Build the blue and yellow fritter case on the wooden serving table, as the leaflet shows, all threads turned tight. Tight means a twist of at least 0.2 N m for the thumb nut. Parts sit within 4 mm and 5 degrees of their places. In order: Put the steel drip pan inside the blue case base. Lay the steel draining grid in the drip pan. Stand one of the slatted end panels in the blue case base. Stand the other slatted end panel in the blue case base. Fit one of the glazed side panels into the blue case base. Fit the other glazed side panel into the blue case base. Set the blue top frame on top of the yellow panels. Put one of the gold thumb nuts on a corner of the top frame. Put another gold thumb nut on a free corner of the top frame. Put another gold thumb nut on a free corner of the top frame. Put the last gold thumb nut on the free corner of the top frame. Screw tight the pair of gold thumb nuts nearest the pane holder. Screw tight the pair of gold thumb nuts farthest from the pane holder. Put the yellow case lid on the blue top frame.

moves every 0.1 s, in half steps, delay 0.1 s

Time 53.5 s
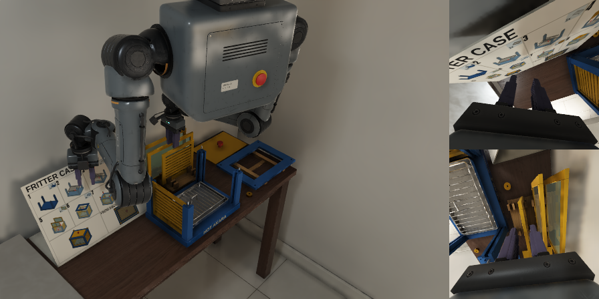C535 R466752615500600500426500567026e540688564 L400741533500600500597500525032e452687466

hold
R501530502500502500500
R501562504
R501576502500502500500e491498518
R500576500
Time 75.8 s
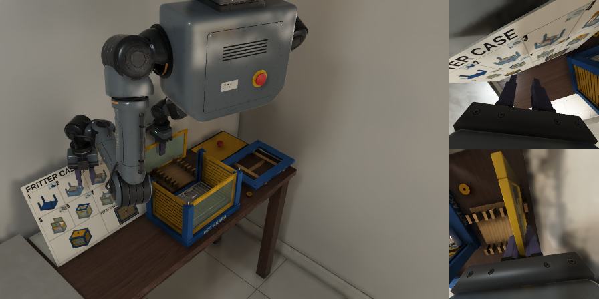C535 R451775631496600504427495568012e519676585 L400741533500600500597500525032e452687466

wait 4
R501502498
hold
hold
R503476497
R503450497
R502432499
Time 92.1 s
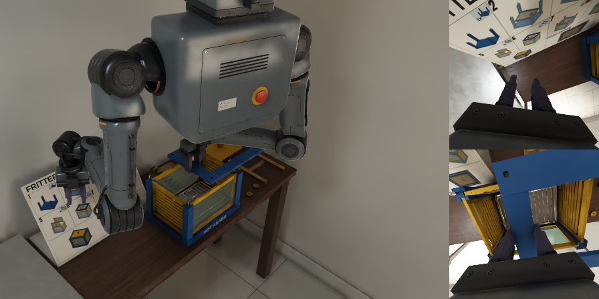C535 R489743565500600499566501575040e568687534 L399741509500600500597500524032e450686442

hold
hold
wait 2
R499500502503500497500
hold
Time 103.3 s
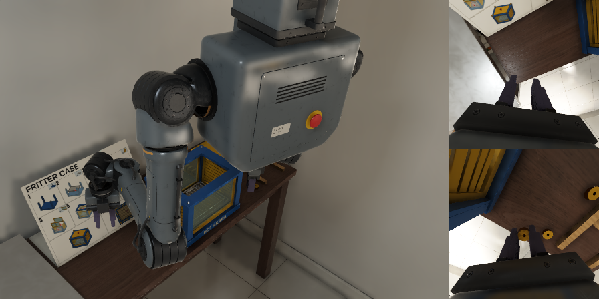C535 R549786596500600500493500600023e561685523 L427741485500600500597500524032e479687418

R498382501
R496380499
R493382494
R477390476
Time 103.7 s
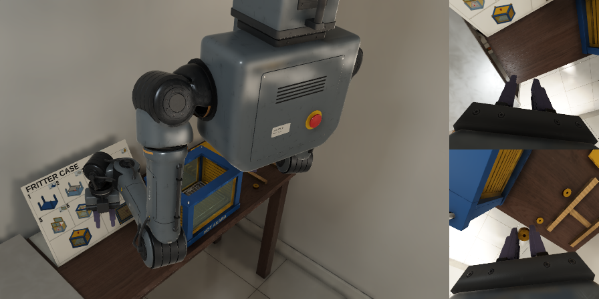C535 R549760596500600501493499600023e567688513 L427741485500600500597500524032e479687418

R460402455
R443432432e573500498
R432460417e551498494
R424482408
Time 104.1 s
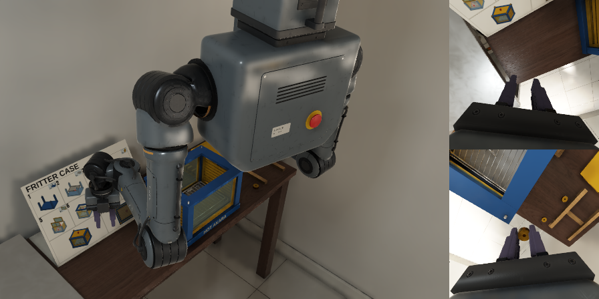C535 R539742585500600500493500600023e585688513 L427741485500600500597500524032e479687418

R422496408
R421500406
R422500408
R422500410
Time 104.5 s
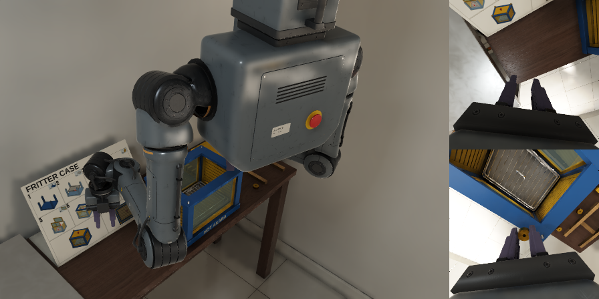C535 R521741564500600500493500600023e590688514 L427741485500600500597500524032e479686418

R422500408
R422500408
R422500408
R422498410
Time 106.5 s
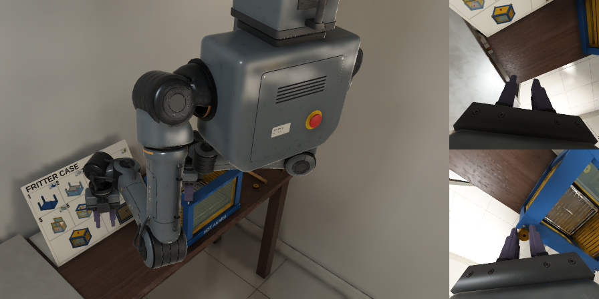C535 R488744524500600500493500600023e571688513 L427741485500600500597500524032e479686418

R500518500
R500516500
R500508500
R500502500
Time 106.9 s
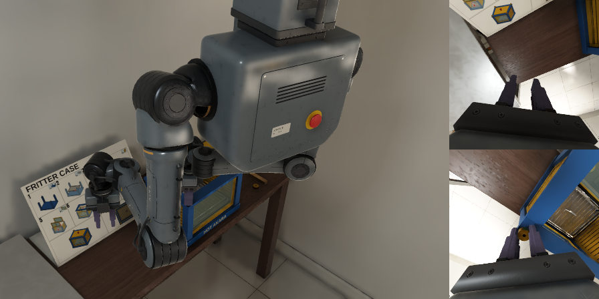C535 R488749524500600500493500600023e570688509 L427741485500600500597500524032e479686418

hold
hold
R500502500500500502519
hold
hold
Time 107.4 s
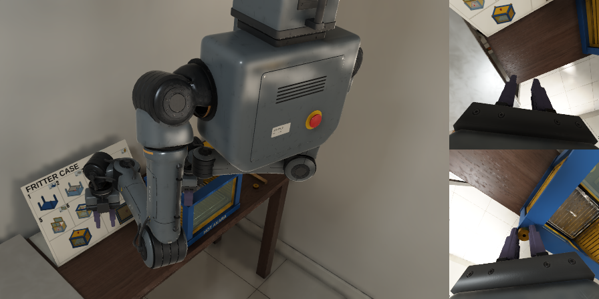C535 R488749524499600500493500600023e570688508 L427741485500600500597500524032e479686418

hold
R500500498500500500500
R500500500
hold
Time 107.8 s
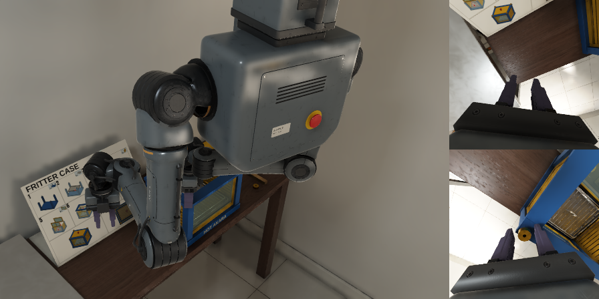C535 R488749524499600500493500600042e570688508 L427741485500600500597500524032e479686418

hold
hold
R500486500
R500474500
R500472502
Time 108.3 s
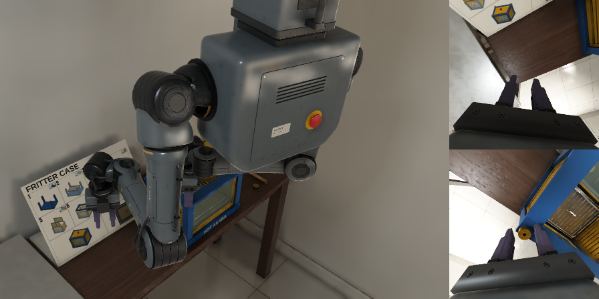C535 R488747524499600500493500600042e571688509 L427741485500600500597500524032e479686418

R500476500
R500486500
hold
R500500500
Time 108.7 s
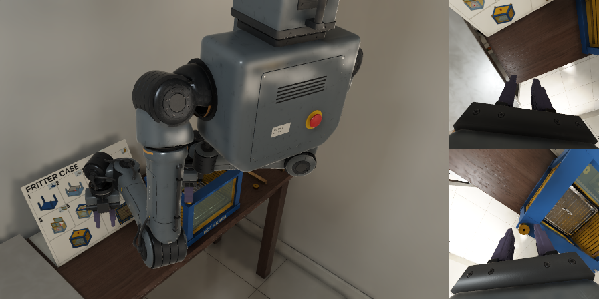C535 R488743525499600500493500600042e571688514 L427741485500600500597500524032e479686418

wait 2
B504495500
B511487500
B518478500
B524469500
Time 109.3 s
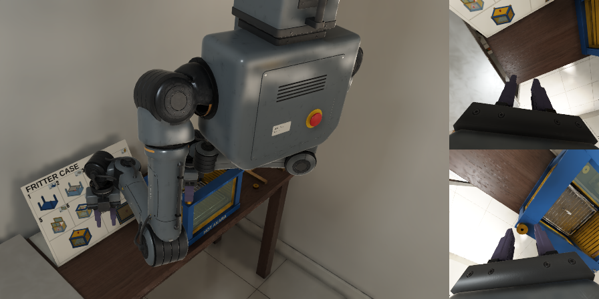C535 R488743527499600500493500600042e572688518 L428741488500600500597500524032e480686421

B529462500
B533457499
B536453499
B539450500
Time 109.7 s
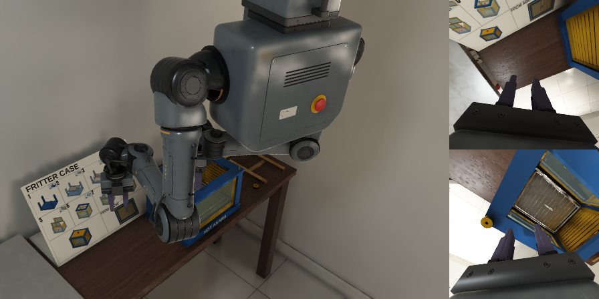C535 R495743547499600500493500600042e578688537 L434741508500600500597500524032e486686441

B539449500
B538451499
B536454499
B532459500
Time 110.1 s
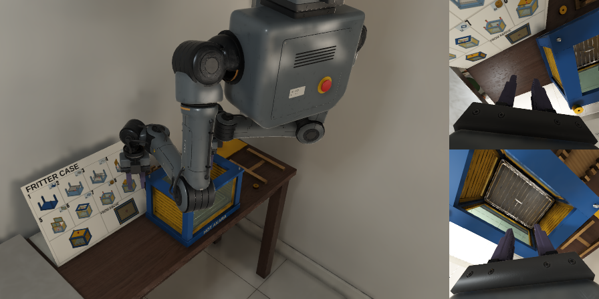C535 R504743574499600500493500600042e588688564 L444741535500600500597500523032e495686467

B528464500
B522471500
B516480500
B509489500
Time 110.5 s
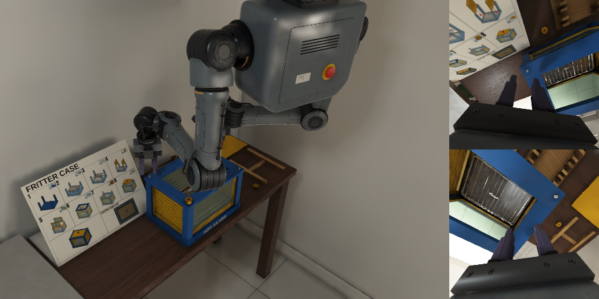C535 R511743594499600500493500600042e594688583 L450741555500600500597500523032e502686487

hold
hold
R524510504500492500500 B500500500
R552520515500480500500
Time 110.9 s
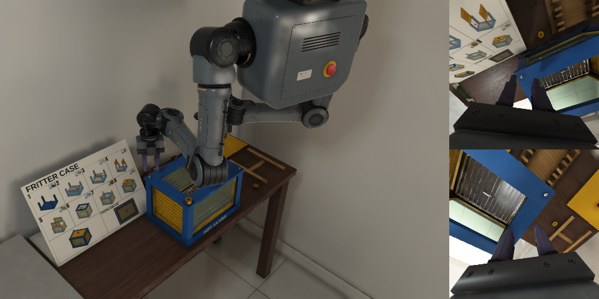C535 R512743597499600500493500600042e595688587 L451741558500600500597500523032e503686491

R575530523500458500500
R583536523500436500500
R587542522500426500500
R587548524502424500500
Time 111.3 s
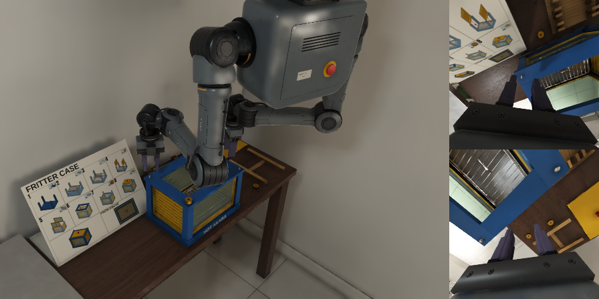C535 R527749601499600499463500593042e610689580 L451741558500600500597500523032e503686491

R583554523502424500500
R579560522500424500500
R569570520500426500500
R560578515502426500500
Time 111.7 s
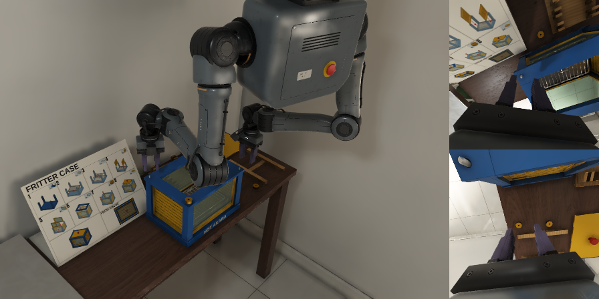C535 R546761607500600499417500556042e621686565 L451741558500600500597500523032e503686491

R548584514502428500500e514498501
R534586511500434500500
R519572507500452500500
R508556502500474500500
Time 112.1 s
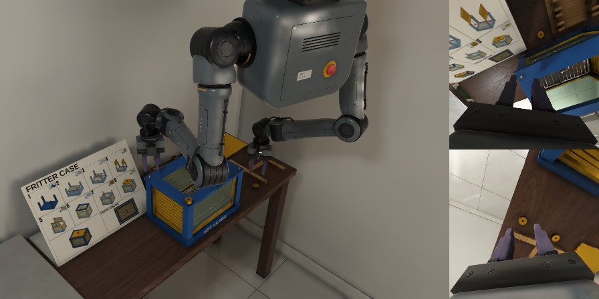C535 R557780610500600500400500505042e624685563 L451741558500600500597500523032e503687491

R502530500
R500508500500498500500
hold
hold
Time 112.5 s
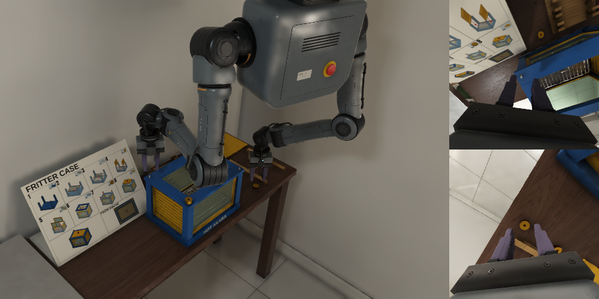C535 R558787610500600500400500492042e622686566 L451741558500600500597500523032e503687491

hold
R500526502
R497552503502500500500
R495552503
R500542502500500500475
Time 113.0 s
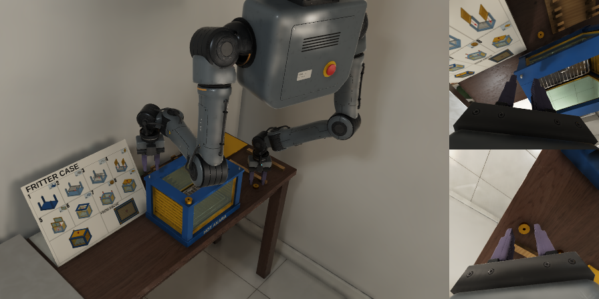C535 R557794610500600500400500493042e619687568 L451741558500600500597500523032e503687491

R502526500
R500512500
hold
hold
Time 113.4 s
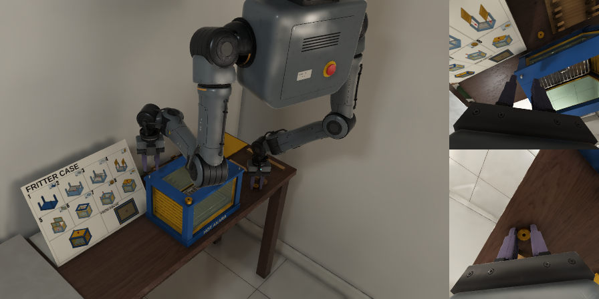C535 R557800611500600500400500493025e616688571 L451741558500600500597500523032e503687491

hold
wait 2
R500476500500500500490
R500448500
R499424496
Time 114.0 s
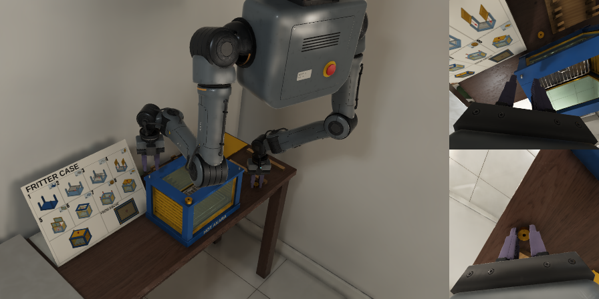C535 R557796610500600500400500493024e617688570 L451741558500600500597500523032e503687491

R494404492
R488392483
R480390472
R471394460
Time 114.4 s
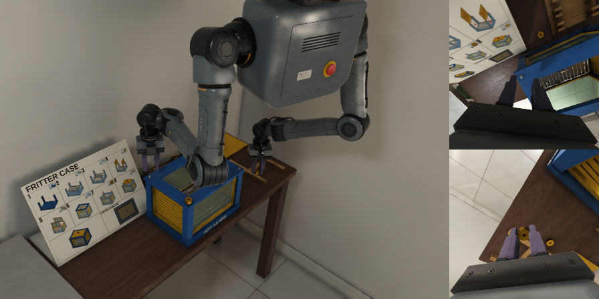C535 R555774608500600500400500493024e626685564 L451741558500600500597500523032e503687491

R461400449
R452410436
R446420427
R445434422
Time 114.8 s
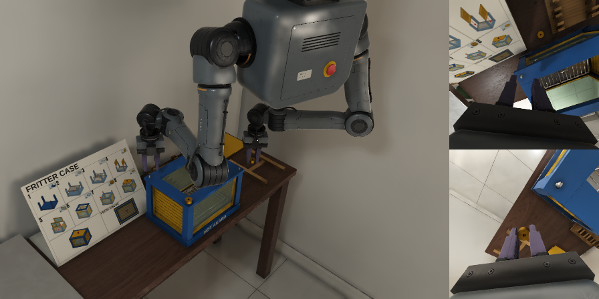C535 R546752595500600501400500493024e632684570 L451741558500600500597500523032e503687491

R445446422
R451460432
R463474449e466508512
R480488472e482504498
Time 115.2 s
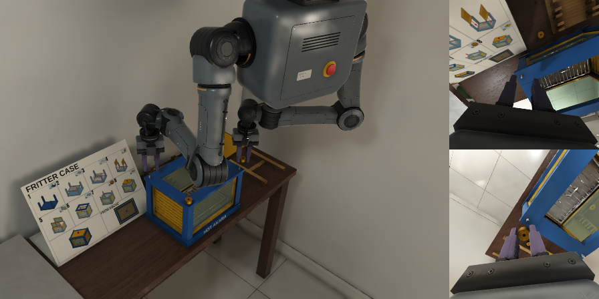C535 R535742580500600501400500493024e626686584 L451741558500600500597500523032e503687491

Re495502497
hold
hold
hold
hold
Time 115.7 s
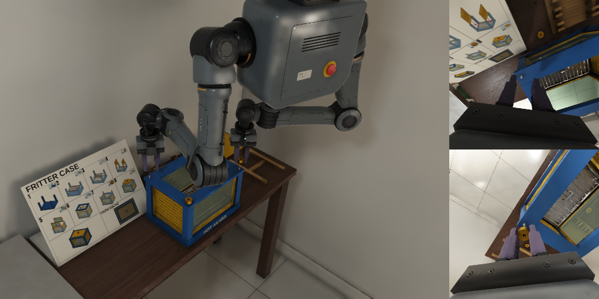C535 R534741577500600500400500493024e624687583 L451741558500600500597500523032e503687491

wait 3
R500514500
R500528500500500502500
R500530500
R500526500
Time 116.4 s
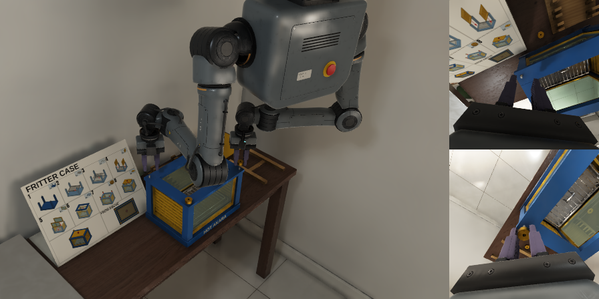C535 R534745577500600500400500493024e624687582 L451741558500600500597500523032e503687491

R500520502
R500516500
hold
hold
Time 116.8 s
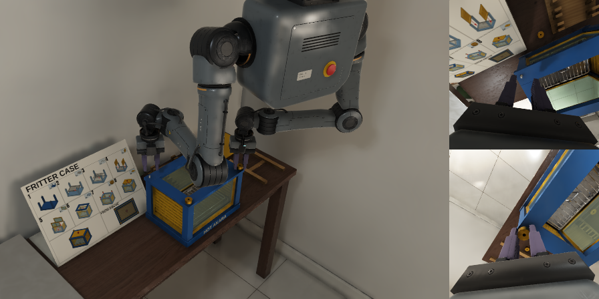C535 R534749577499600500400499493024e624687581 L451741558500600500597500523032e503687491

hold
R500504500500500500518
hold
hold
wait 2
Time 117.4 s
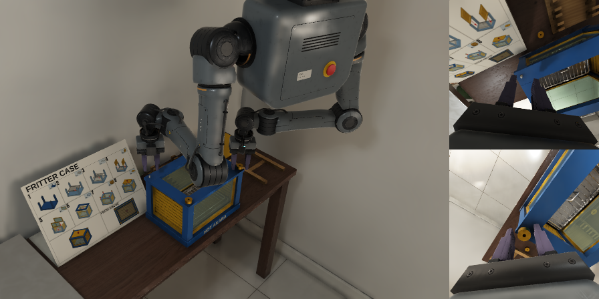C535 R534749577499600500400499493042e624687581 L451741558500600500597500523032e503687491

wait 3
R504472507 L504500526
R514446520500494500500 L509500556498500500505
R537454557500472500500 L512500583494502499500
R560476587500450500500 L515502597492504498508
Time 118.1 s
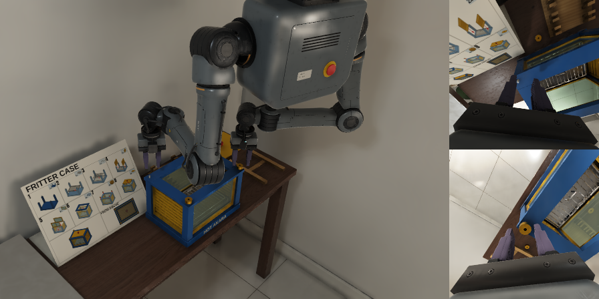C535 R535743579499600500400499491042e626686582 L452741564500600499597500523032e499687494

R573490603500438500500 L516514601492504498500
R574498607500432498500 L515530595492504498500
R574502607502428499500 L510560566492504498500
R574504607502428500500 L505590536494504499500
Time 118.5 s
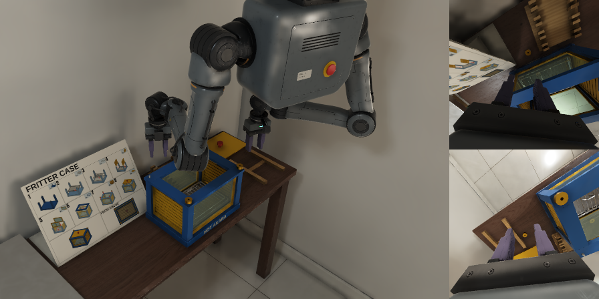C535 R550740601499600499414499449042e634683567 L456745586501600492598500520040e489688512

R576506606502428499500 L505608512494504499500
R576506606502428499500 L502612500492504498500
R574504607502430499500 L501610496492504500500
R569504602500434498500 L501602496494502500500
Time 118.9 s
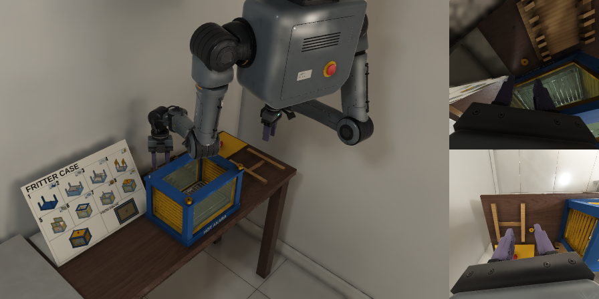C535 R567740624499600500454500411042e621683552 L456767591503599486598500517040e498687528

R558504583500454498500 L501584496496502499500
R539502559502476500500 L500558498e487490526
R521502532 L501530496
R506502510500498500500 L499510496
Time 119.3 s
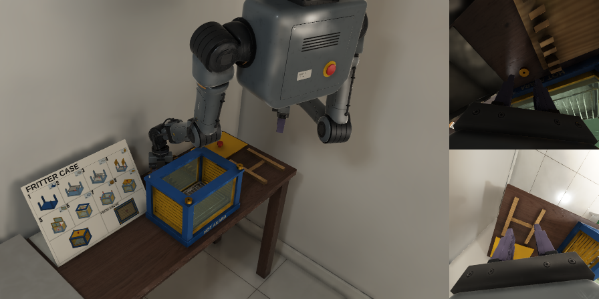C535 R580741642500600500488500401042e607686557 L457786590503598482599500516040e497684539

hold
R498500500
hold
hold
L501526496
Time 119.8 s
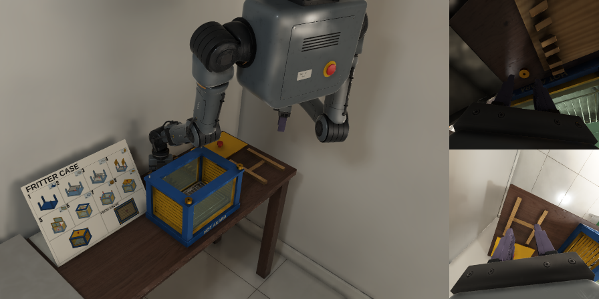C535 R580741644500600500489500401042e606686558 L456787590503598483599500516040e497684539

L500550492
L501550490
L500540492502500500476
L501526496
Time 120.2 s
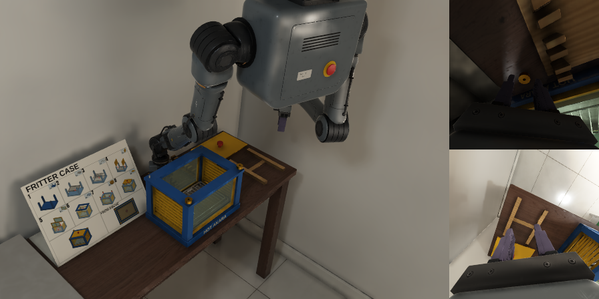C535 R580741644500600500489500401042e606686558 L457795589503598483599500516040e493682544

L500512498
hold
L500500500
hold
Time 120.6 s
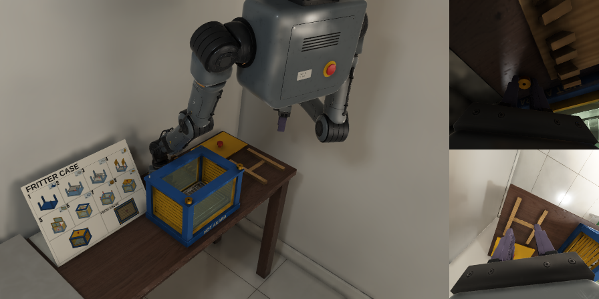C535 R580741644500600500489500401042e606686558 L457799588503599483599500516025e491681546

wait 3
L499476506
L498446510
L499418512
L497396514498500500500e522518452
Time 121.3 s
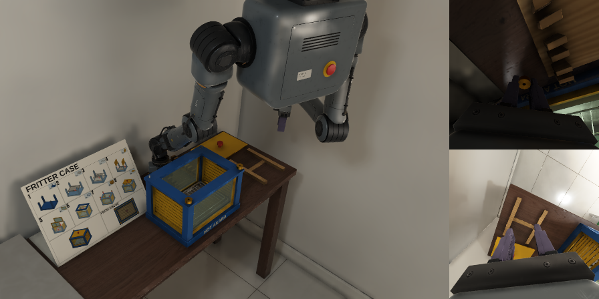C535 R580741644500600500489500401042e606686558 L456793589503599484599500516024e495683542

L494382515e499516448
L492376506e477514445
L493376488e455512433
L492382467
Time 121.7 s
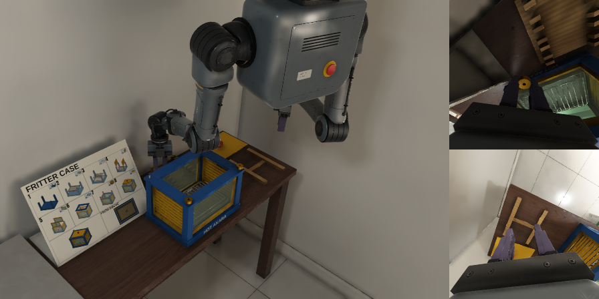C535 R580741644500600500489500401042e606686558 L455767592502599484599500516024e496686530

L489398437
R500500500 L487418412
L486444393
L485466387
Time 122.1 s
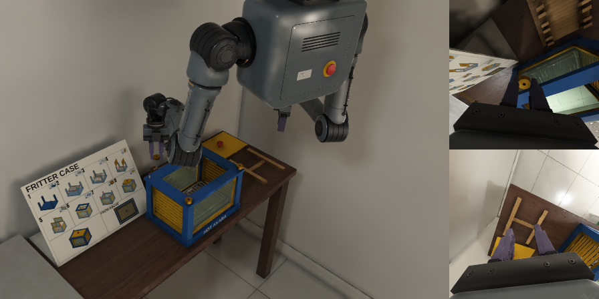C535 R580741644499600500489500401042e606686558 L453745579502599484599500516024e483687510

L486484402
L488494425500500500500
L493498461
L499500487
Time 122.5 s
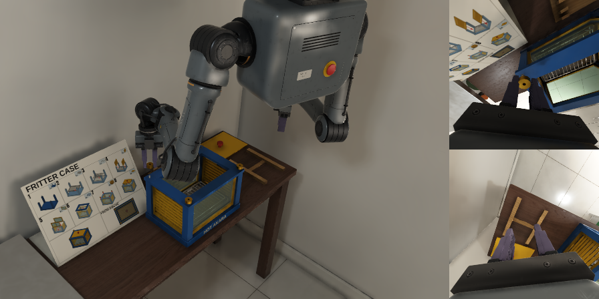C535 R580741644499600500489500401042e606686558 L450740558503599484599500516024e483684491

hold
L500500500
hold
hold
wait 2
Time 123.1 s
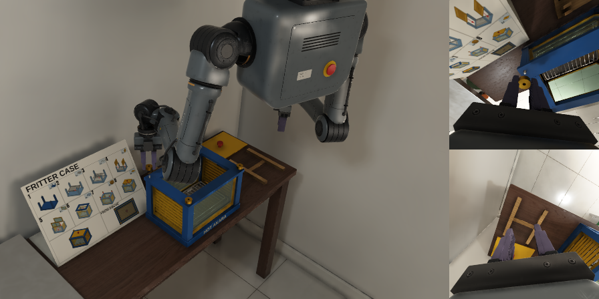C535 R580741644500600500489500401042e606686558 L450740557503599484599500516024e484684490

hold
L500516498
L503530497
L505530497
L500524500
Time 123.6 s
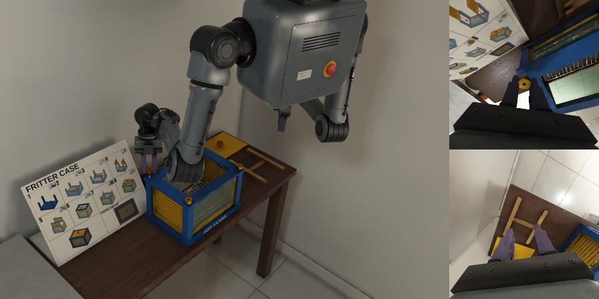C535 R580741644500600500489500401042e606686558 L450744556503599484599500516024e486685491

L498518501
L500514500502500500500
L500508500
hold
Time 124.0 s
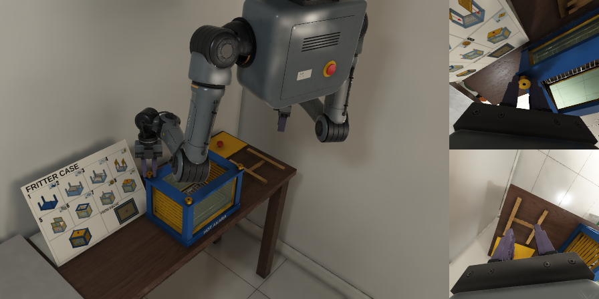C535 R580741644500600500489500401042e606686558 L450748556503599484599500516024e490686493

L500504500500500500490
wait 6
L500504500500500500518
hold
hold
hold
hold
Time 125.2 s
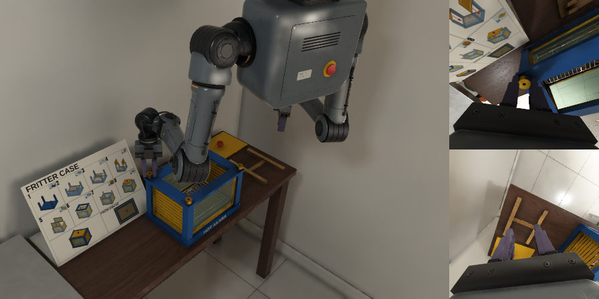C535 R580741644500600500489500401042e606686558 L450748556503599484599500516031e490686493

hold
hold
hold
L500488500
L500476500
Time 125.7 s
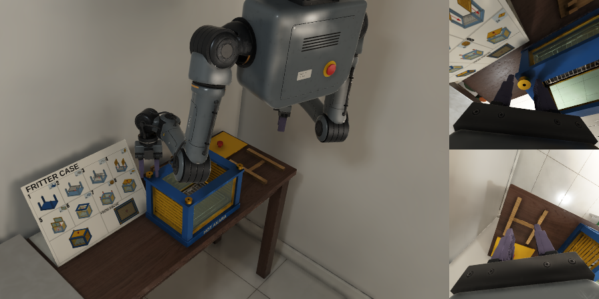C535 R580741644500600500489500401042e606686558 L450748557503599484599500516042e491686493

L498472500
L500478500
L502488500
hold
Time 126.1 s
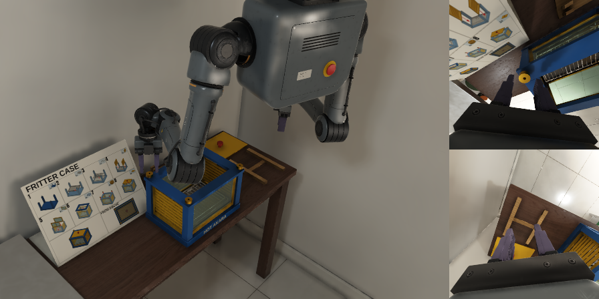C535 R580741644500600500489500401042e606686558 L450743556503599484599500516042e487685490

hold
hold
B499501505
B496504518
L499500498 B492509535
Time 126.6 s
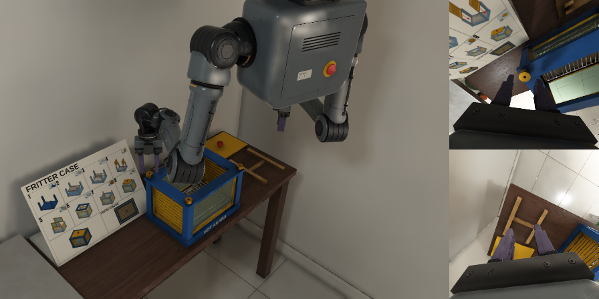C535 R579741644500600500490500400042e606686558 L450743555503599485599500517042e487685490

B489513550
B487514559
B487514560
B488513553
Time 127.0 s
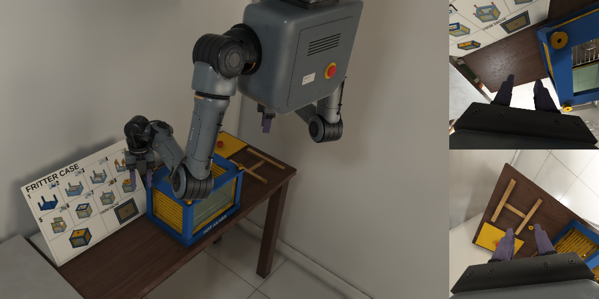C535 R560741638500600500506500400042e601686558 L447743530505599485595500532042e492685473

B491510540
B495506523
hold
hold
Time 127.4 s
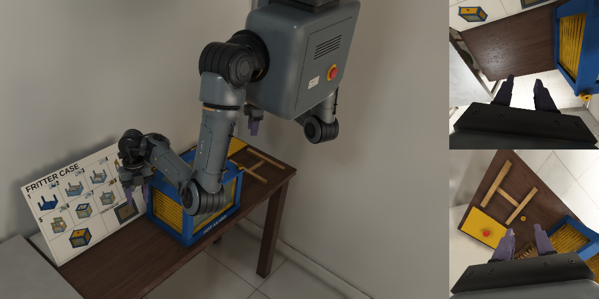C535 R548741632500600500516500401042e597686557 L447743513507599486591500542042e500685459

hold
hold
hold
R486522501500494500500
